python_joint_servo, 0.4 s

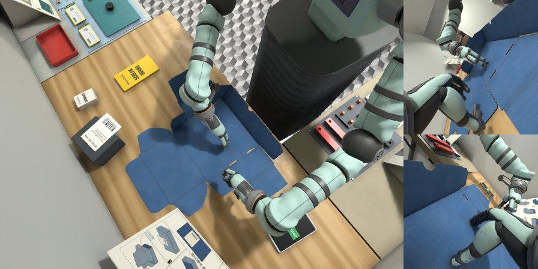R joints 62 2 -56 44 101 -66 -42, 473 117 14, 1 2 -100, -11 99 2, 74, tips 12 -4 105, 18 83 105, 4 82 105. L joints 30 31 2 64 111 -96 -68, 526 285 43, 29 -24 -93, -10 96 -28, 28, tips 13 -11 95, 14 -67 94, 5 -37 62. Torso joints 310. Base. Camera 616 355 841, -11 -30 -95, -88 48 -5
right.servo_j([1.081, 0.036, -0.986, 0.777, 1.765, -1.152, -0.736])
right.gripper.move(0.074)
right.move_thumb(0.012, -0.004, 0.105)
right.move_index(0.018, 0.083, 0.105)
right.move_middle(0.004, 0.082, 0.105)
left.servo_j([0.519, 0.535, 0.037, 1.114, 1.934, -1.676, -1.181])
left.gripper.move(0.028)
left.move_thumb(0.013, -0.011, 0.095)
left.move_index(0.014, -0.067, 0.094)
left.move_middle(0.005, -0.037, 0.062)
torso.move(0.310)
base.move(0.000, 0.000, 0.000)

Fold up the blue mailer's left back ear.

right.servo_j([1.081, 0.005, -0.986, 0.705, 1.767, -1.148, -0.773])
right.gripper.move(0.078)
right.move_thumb(0.015, -0.002, 0.106)
right.move_middle(0.001, 0.093, 0.105)
left.servo_j([0.531, 0.525, 0.040, 1.068, 1.927, -1.671, -1.216])
left.gripper.move(0.031)
left.move_thumb(0.013, -0.009, 0.091)
left.move_index(0.013, -0.068, 0.091)
left.move_middle(0.005, -0.037, 0.063)
